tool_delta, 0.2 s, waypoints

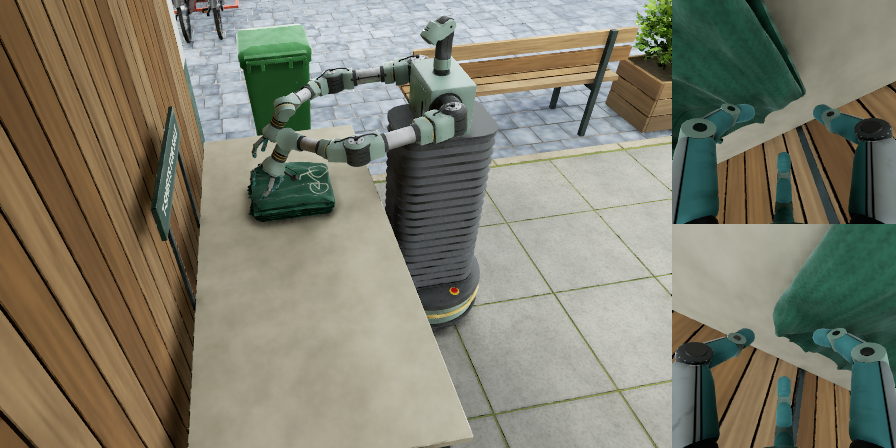R -352 1167 1820, -46 89 -8, 16 0 -99, 75, tips 0 -46 146, 39 23 146, -40 23 146. L -327 1168 1577, -48 88 -8, 17 0 -99, 75, tips 0 46 147, 40 -23 146, -39 -23 147. Base. Camera 2117, -2 65 76, 100 4 0

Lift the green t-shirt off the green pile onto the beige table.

R506500519500500500501t500499500i500501500m500500500 L506500520500500500501t500500500i500500500m500499500
